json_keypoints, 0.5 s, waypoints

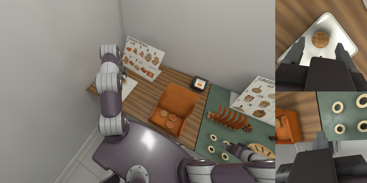R 298 -352 171, 37 31 -88, 1 -94 -33, 0. L 488 489 91, 21 15 -97, 56 -83 -1, 76. Base. Camera 2 35 838, 46 27 -84, 50 -87 0
{"right": {"points": [254.4, -389.5, 276.2, 298.3, -342.5, 174.4, 298.6, -361.3, 167.8]}, "left": {"points": [462.9, 471.3, 207.1, 514.5, 449.0, 90.7, 460.8, 528.5, 91.2]}, "base": [0.0, 0.0, 0.000]}

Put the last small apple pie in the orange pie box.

{"right": {"points": [254.7, -389.3, 276.2, 298.6, -342.1, 174.5, 298.9, -361.0, 167.8]}, "left": {"points": [463.7, 469.1, 176.6, 514.5, 448.1, 60.3, 462.4, 525.1, 60.8]}, "base": [-0.1, 0.0, 0.000]}
